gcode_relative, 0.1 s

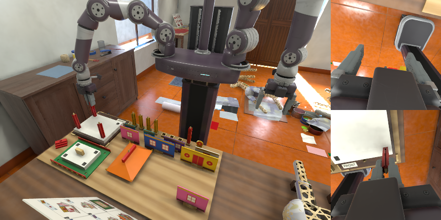R 338 -514 869, 0 0 -100, -1 -100 0, 15. L 165 374 983, 1 1 -100, 0 -100 -1, 94. Base. Camera 889 197 1384, -75 -33 -58, -41 91 1

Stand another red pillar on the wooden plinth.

T1 G91 G1 X-0.2 Y-0.1 Z-2.4 A0.0 B0.0 C0.0 S0.0
